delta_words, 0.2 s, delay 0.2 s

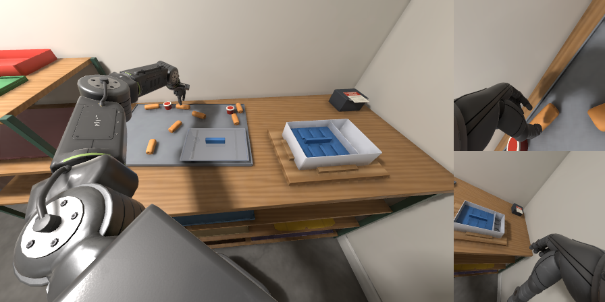R 453 83 41, 0 100 0, 54 0 84, 81, tips 13 -10 103, 18 89 104, 3 90 105, -11 90 102, -24 88 86. L -233 415 716, -14 99 2, -13 0 -99, 17, tips 12 -19 105, 13 -60 105, 5 -37 62, -9 -33 55, -18 -33 50. Base. Head 33 48. Camera 473, 0 75 66, 100 0 0

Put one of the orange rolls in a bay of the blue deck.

R right 0 L left 1 down 24 away 1 tipaway 0 open 6t500504500i500496500m500500499l500500500 B500500500
